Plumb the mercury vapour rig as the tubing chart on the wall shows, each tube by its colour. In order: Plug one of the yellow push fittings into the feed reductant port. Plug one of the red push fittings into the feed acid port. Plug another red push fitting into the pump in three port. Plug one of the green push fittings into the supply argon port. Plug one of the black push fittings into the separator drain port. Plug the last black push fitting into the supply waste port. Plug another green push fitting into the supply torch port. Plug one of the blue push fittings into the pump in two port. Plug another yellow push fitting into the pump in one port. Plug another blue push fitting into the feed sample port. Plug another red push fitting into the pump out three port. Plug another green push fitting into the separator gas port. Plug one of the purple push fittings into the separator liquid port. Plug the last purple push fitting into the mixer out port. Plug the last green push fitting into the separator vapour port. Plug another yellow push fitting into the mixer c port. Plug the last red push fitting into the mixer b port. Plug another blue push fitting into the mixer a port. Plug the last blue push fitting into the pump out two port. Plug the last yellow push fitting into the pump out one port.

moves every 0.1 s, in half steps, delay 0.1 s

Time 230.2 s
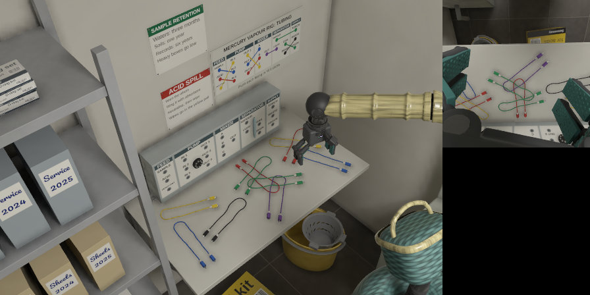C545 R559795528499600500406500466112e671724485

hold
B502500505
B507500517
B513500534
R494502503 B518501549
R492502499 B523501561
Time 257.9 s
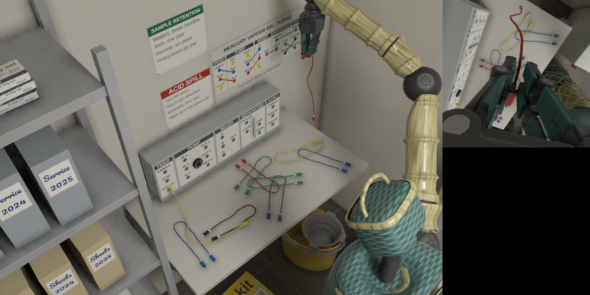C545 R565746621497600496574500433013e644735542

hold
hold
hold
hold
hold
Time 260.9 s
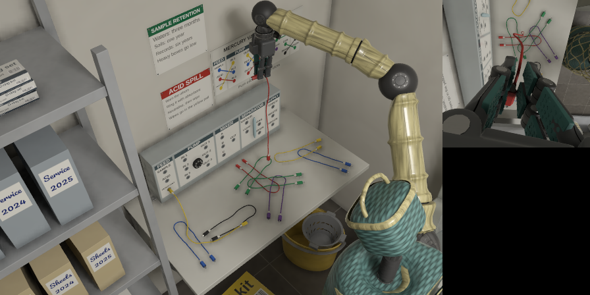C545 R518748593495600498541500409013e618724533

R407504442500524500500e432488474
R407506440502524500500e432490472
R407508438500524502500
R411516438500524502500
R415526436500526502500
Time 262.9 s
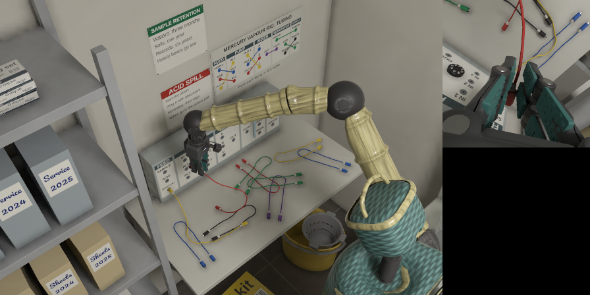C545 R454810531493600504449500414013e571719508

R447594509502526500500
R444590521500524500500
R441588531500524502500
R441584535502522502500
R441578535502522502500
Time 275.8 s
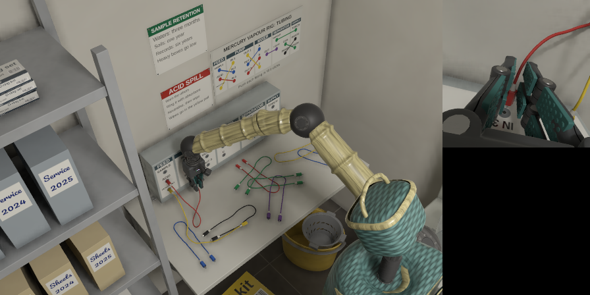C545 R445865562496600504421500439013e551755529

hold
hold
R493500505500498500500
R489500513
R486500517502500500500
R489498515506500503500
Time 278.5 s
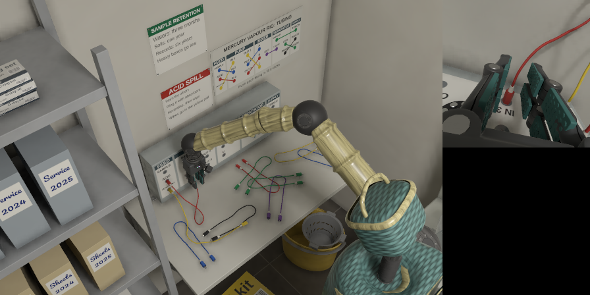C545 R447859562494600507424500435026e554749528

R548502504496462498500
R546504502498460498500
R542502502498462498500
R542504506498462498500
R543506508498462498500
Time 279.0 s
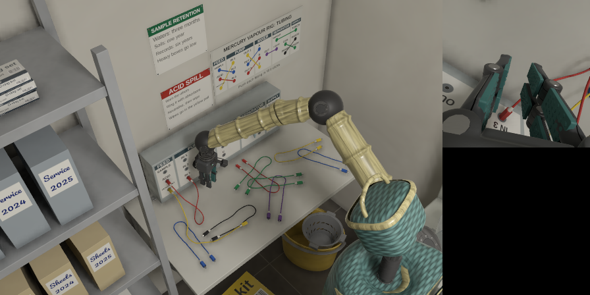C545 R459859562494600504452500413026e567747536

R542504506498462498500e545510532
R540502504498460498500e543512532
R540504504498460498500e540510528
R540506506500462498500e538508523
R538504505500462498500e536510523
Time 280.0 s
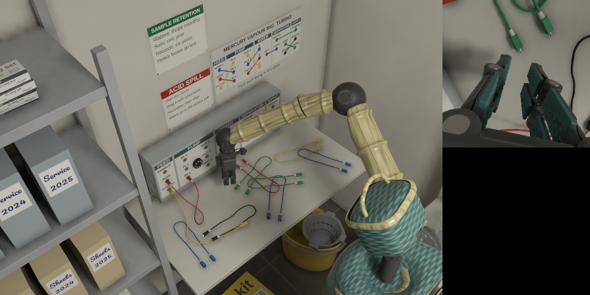C545 R481862565498600500522500402026e589751549

R534502505500462498500
R534504505500460498500e531512517
R534504505500462498500e535514517
R532504503502462498500e531512515
R530504503502462498500e529510513
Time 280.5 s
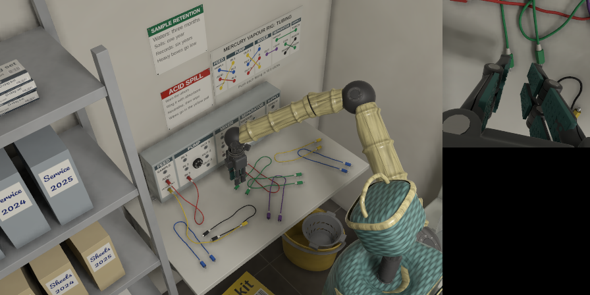C545 R490863566499600500555500417026e598753553

R530504501502462496500e529508513
R530504501500462498500
R530506501500462498500
R530514503502464498500
R524520500502468498500
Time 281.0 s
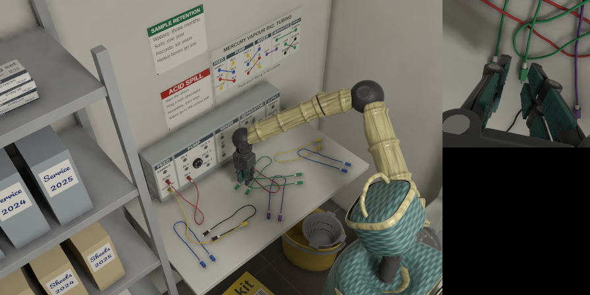C545 R498864567501600501581500441026e606756557

R514528499500480500500
R506532501500492500500
R502522500
hold
hold
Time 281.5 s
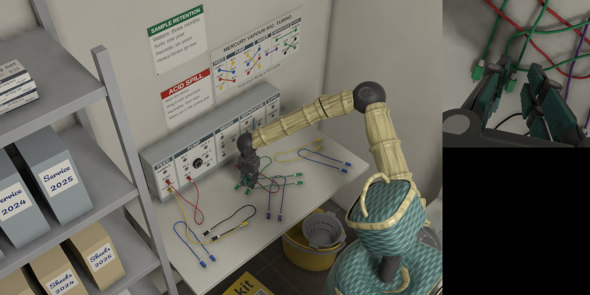C545 R502871567501600502589500455026e608759558

hold
hold
hold
hold
R498500500
hold
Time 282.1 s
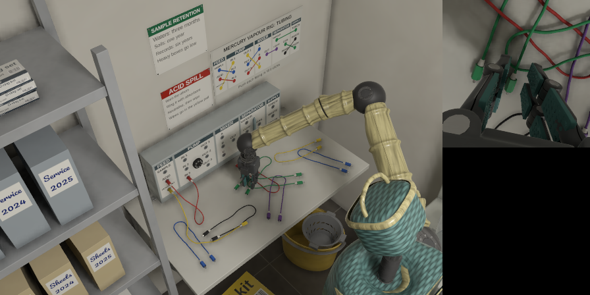C545 R502871567501600502589500455026e608759558

hold
hold
R502516500500502500500e499512506
R504534502500506500500e495518508
R504538502e493518507
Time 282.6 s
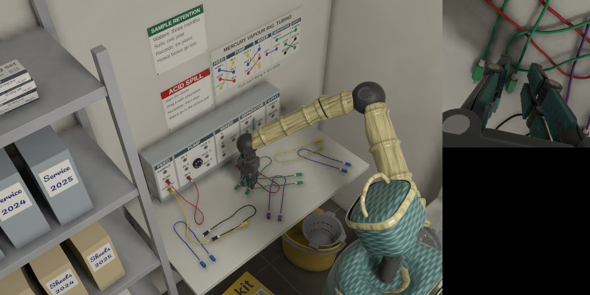C545 R502871567501600502589500455026e608760559

R500528500
R500514498
hold
hold
R500502500
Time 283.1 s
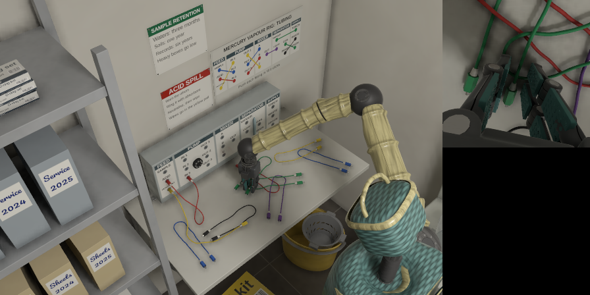C545 R502878567501600502588500453026e607762560

hold
hold
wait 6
R500502500500500500490
R500502500500500500490
R500502500500500500479
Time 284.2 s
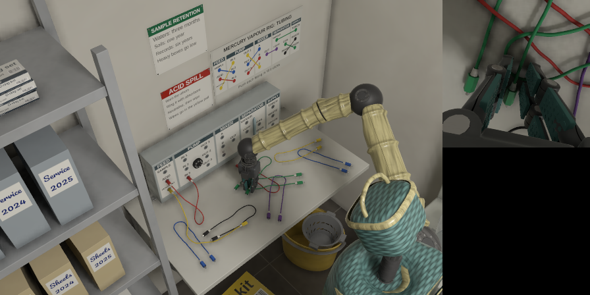C545 R502878568501600503588500453015e607762560

hold
hold
hold
hold
hold
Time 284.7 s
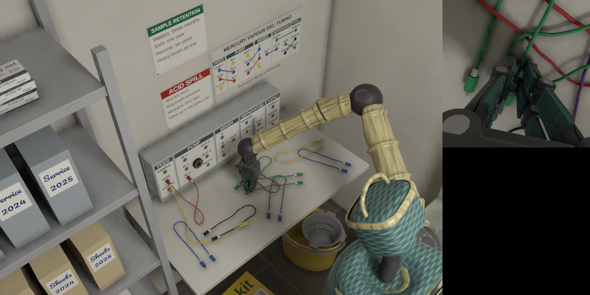C545 R502878568501600502588500453013e607762560

R502476500500502500500
R506446505500506500500
R515420517500514500500e535470489
R523412530498524500500e545470490
R530416543498534500500e549470490
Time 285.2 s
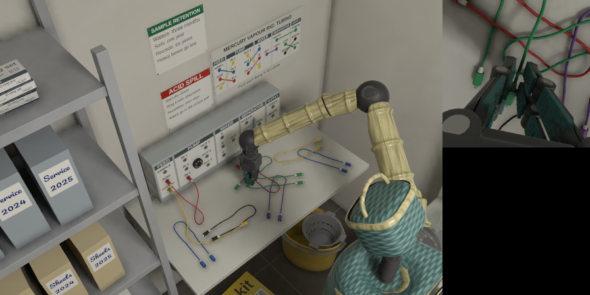C545 R505866570501600502584501446013e611758558

R536426547498538500500
R538436548498538500500
R536442545498538500500
R534450545500540500500
R536458547500540500500e535490493
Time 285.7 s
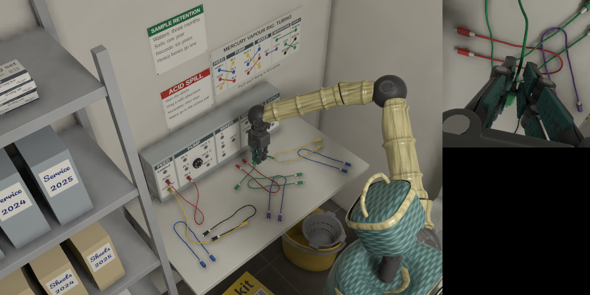C545 R514848582500600500561500420013e624751555

R534468547500538502500
R534476545500538502500
R532482543500540502500
R532488543500540502500
R532494543500538500500e520502500
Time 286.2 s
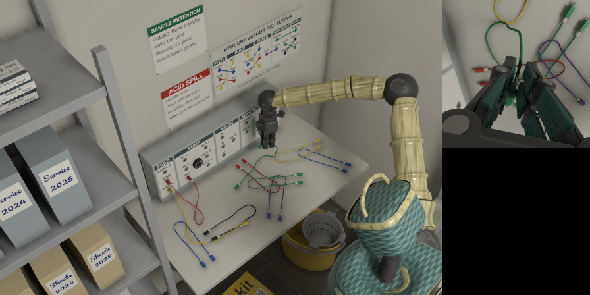C545 R524841595498600499527500404013e632748554

R530498543500538500500
R530502545500538502500
R530500543500538502500
R528502543502540502500
R528504543502540502500
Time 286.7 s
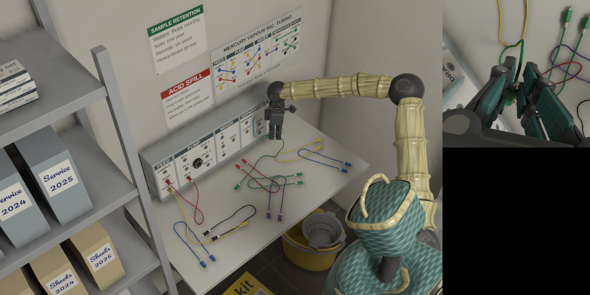C545 R532841606496600500495499400013e637749553

R526510542502540502500e510504503
R526514542502538502500e508508505
R526524544502538502500e503508506
R524530544502538502500e499510506
R524538544502540500500e495512508
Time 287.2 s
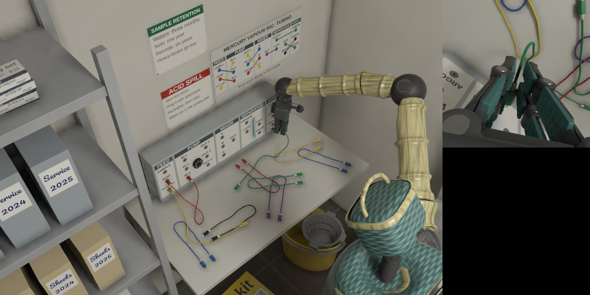C545 R540845619494600503456500410013e639750554

R524548542502538500500e491516509
R524556544502538502500
R520558546502538502500
R510556551502534500500
R493548554504526500500
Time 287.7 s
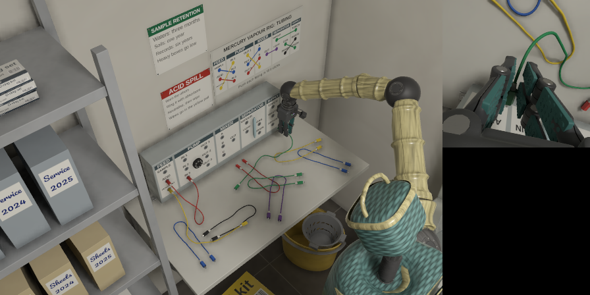C545 R547859631495600505427500431013e636755557

R482534545504514500500
R481518532502506500500
R489504515
hold
R498498498
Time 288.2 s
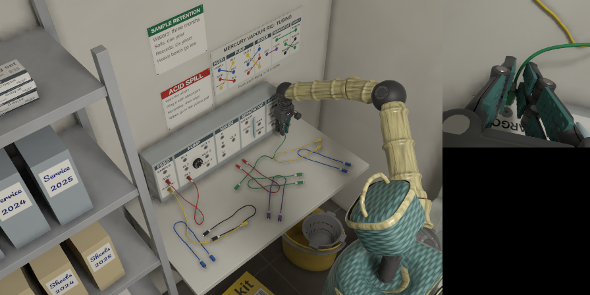C545 R544866641495600507421500439013e627761560

hold
hold
hold
hold
R492498503
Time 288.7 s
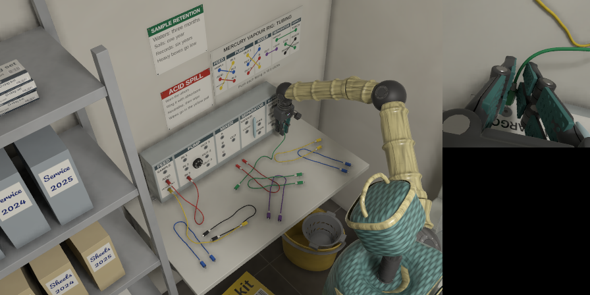C545 R544866640495600507421500439013e627761560

R485498511498500500500
R483498515500500500500e489516507
R487498515504500502500e497510506
R489498513506498505500
R486496517
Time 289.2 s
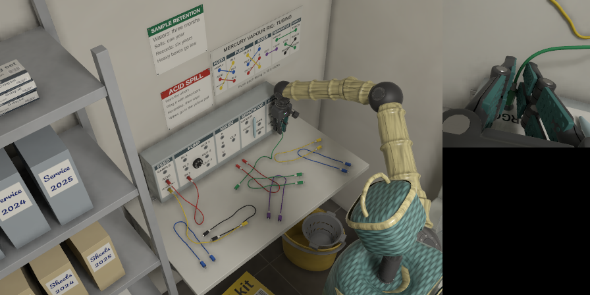C545 R541866643495600507421500438013e624763562

R487496515
hold
R498498502
R502498496
hold
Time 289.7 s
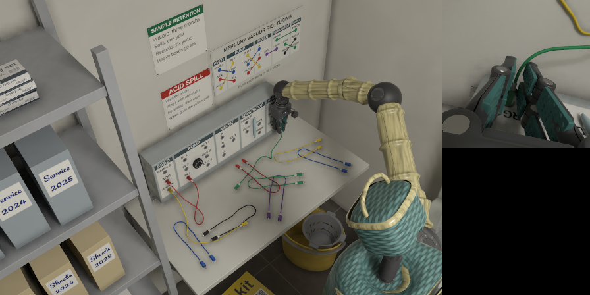C545 R540866644494600507421500438013e624763562

R500498496
hold
hold
R500498496500500500513
hold
hold
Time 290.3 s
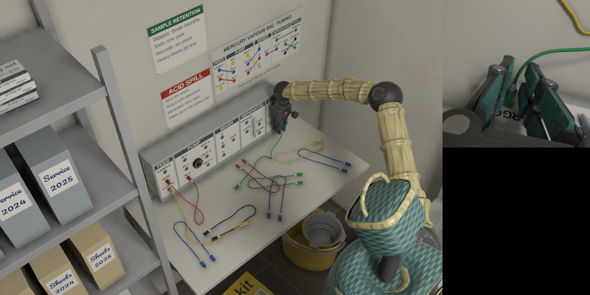C545 R541866644494599509421500439026e624763562

hold
hold
R498498498
hold
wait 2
R509478489
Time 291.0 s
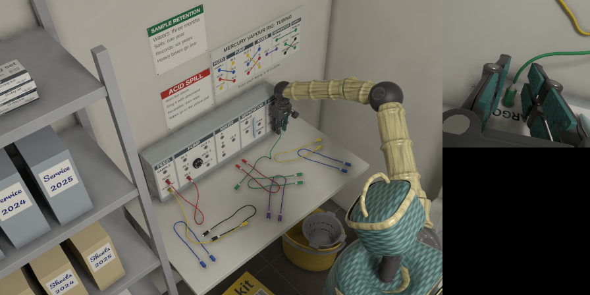C545 R541866643493599509421500438026e625762562

R512460473500498500500
R499460442500488500500
R479478416500476500500e526470482
R458494406498470498500e511478487
R448504405498466498500
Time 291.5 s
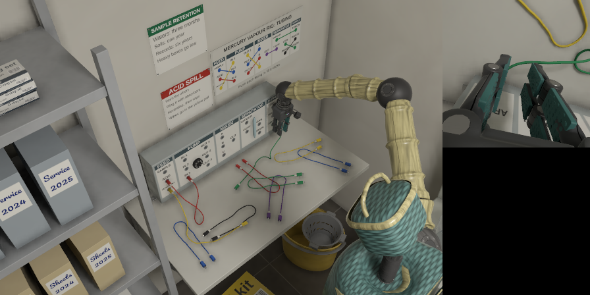C545 R540859632492599508427500432026e630755558

R444506407498466500500
R442506405498466500500
R444506407498466498500e478494496
R442508409498464498500
R442510409498464500500
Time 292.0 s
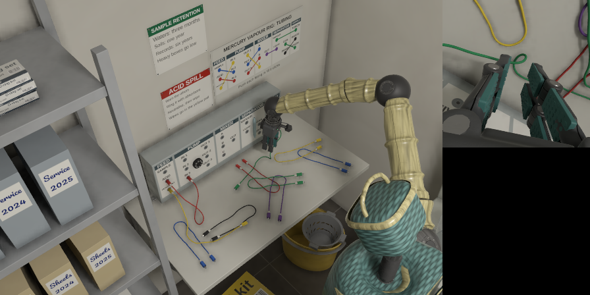C545 R525861608492600505452501413026e626751555

R442508409498466500500
R442506409498466500500e462496495
R440506408498466500500e460502496
R442508411498466500500e456502496
R440508408498466498500e450500494
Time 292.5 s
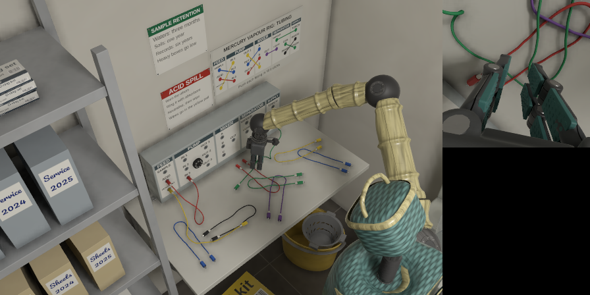C545 R509863584492600502482500402026e616749554

R438506408500466500500e446500493
R440506410500466500500e447502491
R441508413500468500500e443504489
R439508412498468500500e439506489
R437508412498466500500e437506486
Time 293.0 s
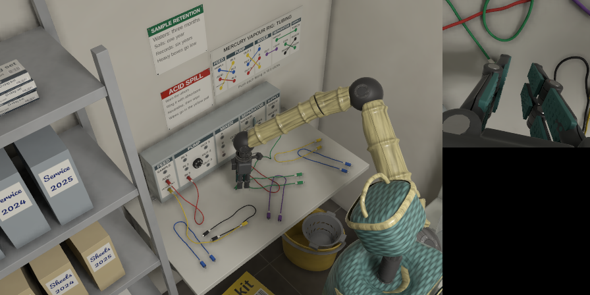C545 R493865560493600500513500401026e601749551

R437508412500466498500e435508484
R438508410500468498500e433510482
R437506412500468500500e433510480
R437508412500468500500e434512478
R439508416500468500500e434514478
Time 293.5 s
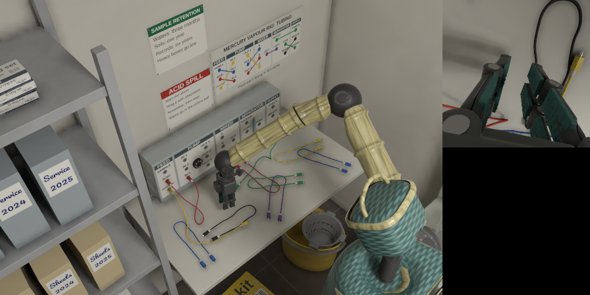C545 R475868536495600498543500410026e582751547

R443508421500470500500e436516476
R450510429500474500500e444514477
R464512449500482500500e457514484
R479514470500488500500
R491510487
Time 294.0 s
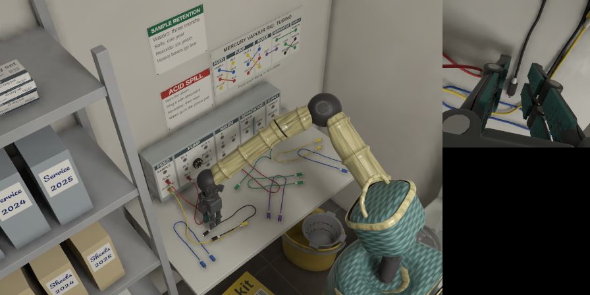C545 R461870517497600497564500423026e566755541

hold
hold
hold
hold
R502516500
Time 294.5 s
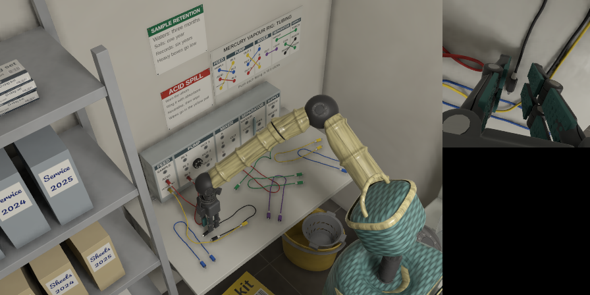C545 R460871515497600497566500425026e564756540

R504532500500498502500
R502538500
R502530500
R500516498
hold
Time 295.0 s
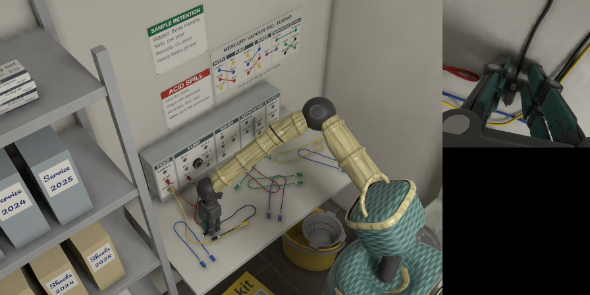C545 R460879515496600497567500425026e563759541

hold
R500500500498500500490
R500500500498500500490
R500500500500500500477
hold
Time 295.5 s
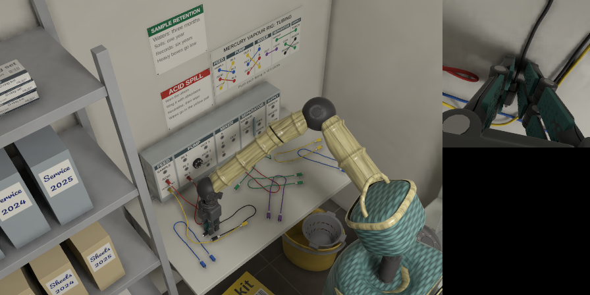C545 R460879515496600496567500425015e563759541

hold
hold
hold
hold
R500476500
R500448500e518480500
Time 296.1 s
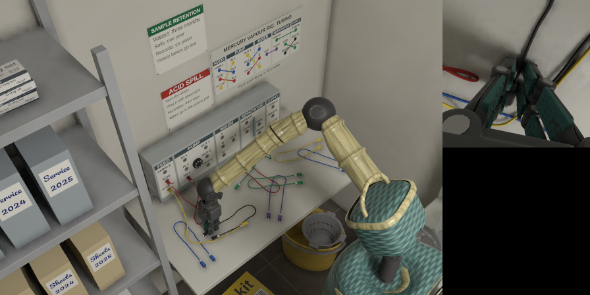C545 R460879515496600497567500425013e563759541

R500426498e524472498
R502418500e527468494
R503412506500502500500e531462493
R511414513500506498500e537462495
R523418532500516500500e548462500
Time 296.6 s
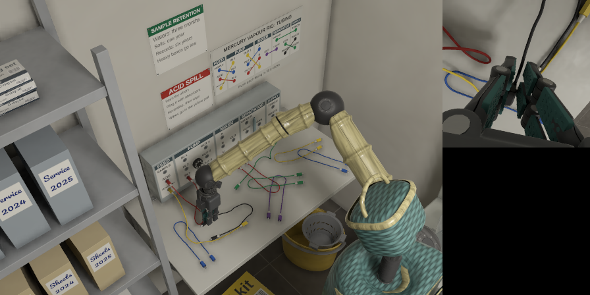C545 R461860516496600497566500425013e569751540

R538428552498524500500e562466507
R548438567498528500500e569470512
R554446575500532500500e571472510
R557456579500534498500e571476510
R557460581500536498500e569480510
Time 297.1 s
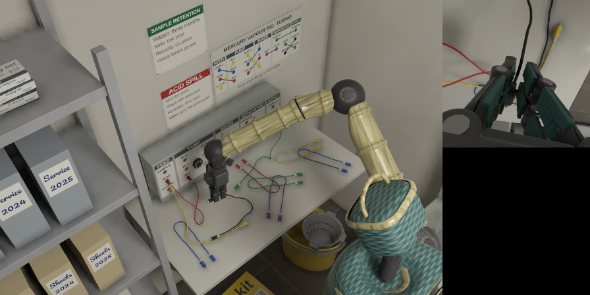C545 R471841530494600497548500412013e587741541

R559466583500538500500e568482508
R557474581500538500500e564486506
R557480583502538500500e560490507
R557484583502536498500e554492507
R557492583500536498500e550496506
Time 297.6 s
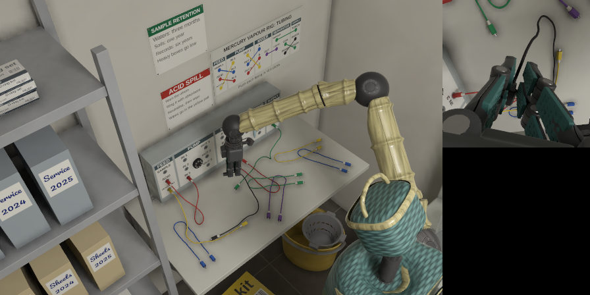C545 R486833550493600498519499402013e605738544

R555496583500538500500e546498506
R555500583502538500500e544500506
R555502583502538500500e540502506
R553506583502538500500e534504507
R553512583500538500500e530506507
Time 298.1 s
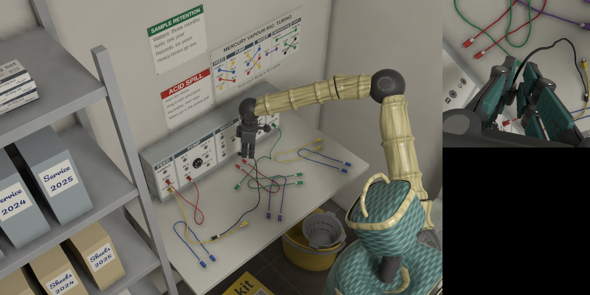C545 R503832575493600501481500402013e618738546

R553522581500536500500e525512510
R551532583502536498500e521516512
R549542581502536498500
R547552580502536500500
R544560574502534500500
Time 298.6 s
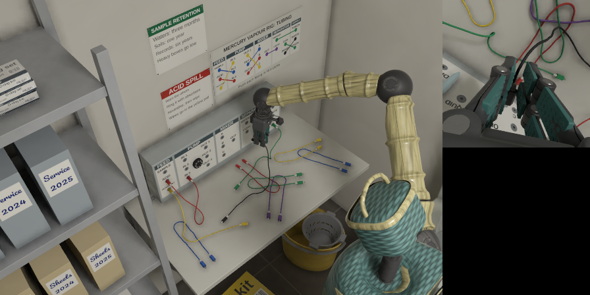C545 R518839597494600503448500414013e624741549

R540566568502530500500e502532522
R536574565502528500500e500538526
R532572565502528500500
R516564564502522500500
R499548558502514500500
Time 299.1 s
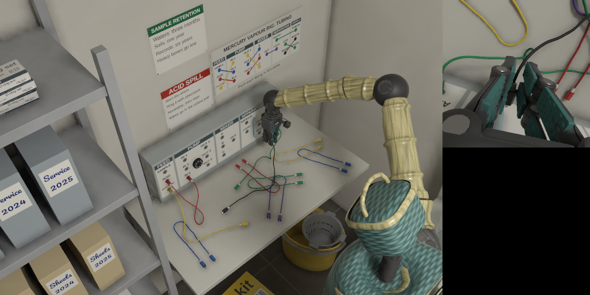C545 R529858616495600505426500433013e624750555

R486530543502508500500
R481516528
R487504513
R494498503
hold
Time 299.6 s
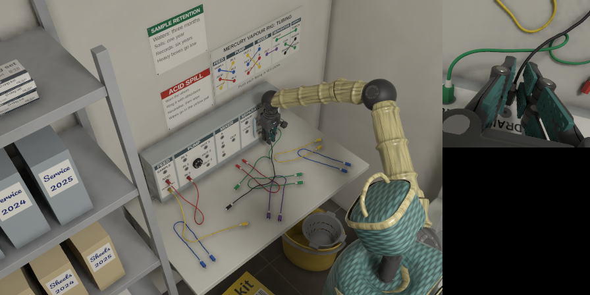C545 R527866627496600506421500439013e617757558

hold
R492500505
R487500511
R485500515502500502500
R487498515e497512506
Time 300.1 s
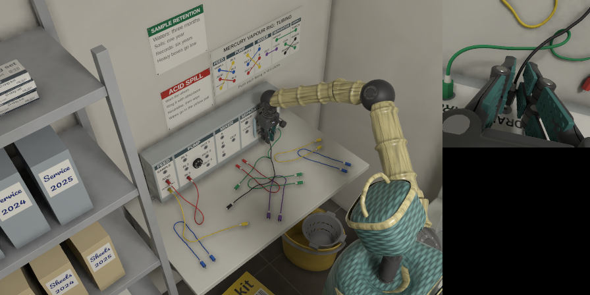C545 R525866628495600506421500438013e615758559

R489496513504500502500
R486496517
hold
R491498509
R498498502
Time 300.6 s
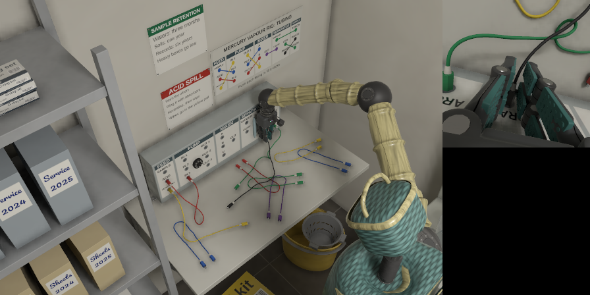C545 R524866631495600506421500438013e614760560

R502498496
hold
hold
R500496496500500500512
hold
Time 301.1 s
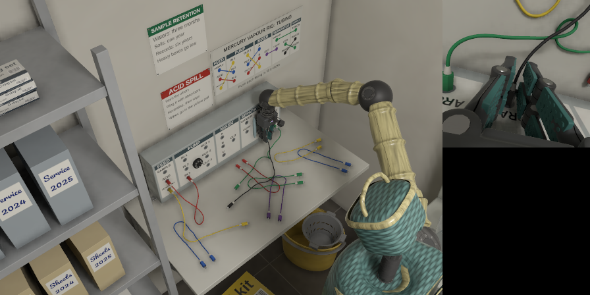C545 R524866631494600508421500439013e615759559

hold
hold
hold
R498500498
hold
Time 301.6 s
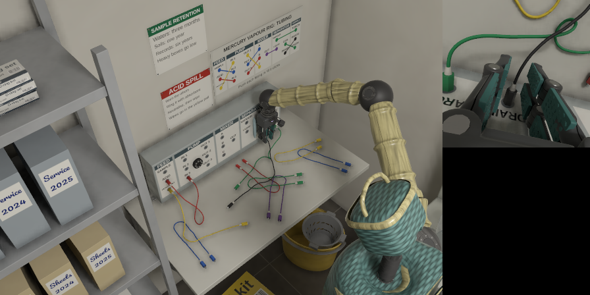C545 R524866630494600508421500439026e615759559

hold
hold
R509478489
R516460473500496500500
R508460451500484500500
R496478435498472500500
